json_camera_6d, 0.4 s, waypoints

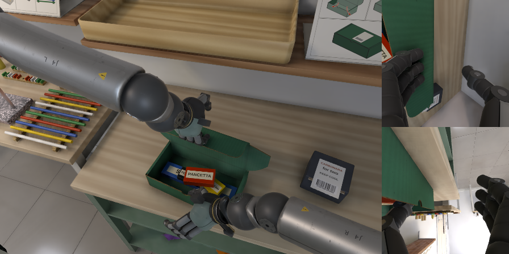R -21 238 722, -59 24 77, -46 69 -56, 92, tips 0 -55 145, 23 54 147, 0 54 147, -23 54 147. L 33 -20 683, 36 3 93, 31 -95 -8, 58, tips 0 35 145, 23 -41 148, 0 -41 148, -23 -41 148. Base. Camera 763, -6 -66 -75
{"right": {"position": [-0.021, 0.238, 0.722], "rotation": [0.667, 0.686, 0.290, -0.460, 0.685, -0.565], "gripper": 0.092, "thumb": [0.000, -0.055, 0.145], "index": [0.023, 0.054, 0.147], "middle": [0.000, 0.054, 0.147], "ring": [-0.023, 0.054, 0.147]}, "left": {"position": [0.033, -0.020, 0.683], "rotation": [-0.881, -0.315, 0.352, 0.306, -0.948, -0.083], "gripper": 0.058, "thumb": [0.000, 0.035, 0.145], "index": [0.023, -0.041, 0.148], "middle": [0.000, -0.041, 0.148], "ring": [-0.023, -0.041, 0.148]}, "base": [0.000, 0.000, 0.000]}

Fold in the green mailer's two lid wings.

{"right": {"position": [-0.023, 0.239, 0.719], "rotation": [0.668, 0.685, 0.290, -0.458, 0.685, -0.566], "gripper": 0.077, "thumb": [0.000, -0.051, 0.146], "index": [0.023, 0.054, 0.147], "middle": [0.000, 0.054, 0.146], "ring": [-0.023, 0.055, 0.147]}, "left": {"position": [0.036, -0.001, 0.706], "rotation": [-0.882, -0.316, 0.350, 0.392, -0.904, 0.170], "gripper": 0.058, "thumb": [0.000, 0.031, 0.144], "index": [0.023, -0.040, 0.146], "middle": [0.000, -0.040, 0.146], "ring": [-0.023, -0.040, 0.146]}, "base": [0.000, 0.000, 0.000]}
